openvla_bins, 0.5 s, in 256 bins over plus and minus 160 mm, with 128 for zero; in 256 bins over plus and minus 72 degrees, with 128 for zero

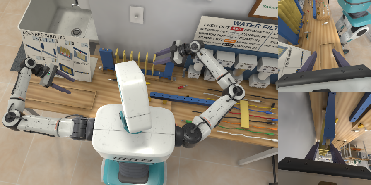R 101 -198 1326, -76 16 63, -17 89 -42, 49. L -404 -38 1332, 65 41 64, -15 89 -42, 70. Base. Camera 2106, 0 -42 -91

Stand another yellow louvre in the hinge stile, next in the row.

128 128 129 128 128 128 139 128 128 128 128 128 128 139 128 128 128
